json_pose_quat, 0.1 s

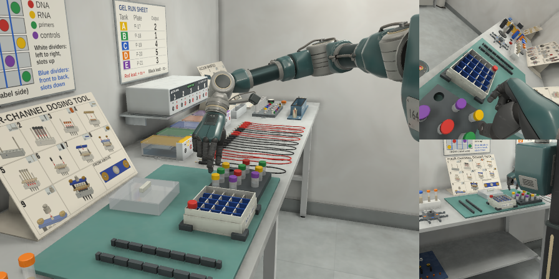R 469 -312 98, 1 0 -100, 29 96 0, 26, tips 15 19 124, 15 76 125, 6 44 75, -10 40 66, -22 39 60. Camera 420 603 439, 6 -96 -28, -100 -6 -2
{"arm": {"position": [0.469, -0.312, 0.098], "rotation": [0.002, 0.147, 0.989, 0.002], "gripper": 0.026, "thumb": [0.015, 0.019, 0.124], "index": [0.015, 0.076, 0.125], "middle": [0.006, 0.044, 0.075], "ring": [-0.010, 0.040, 0.066], "little": [-0.022, 0.039, 0.060]}}

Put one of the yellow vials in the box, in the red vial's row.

{"arm": {"position": [0.468, -0.315, 0.094], "rotation": [0.001, 0.146, 0.989, 0.000], "ring": [-0.010, 0.041, 0.066]}}
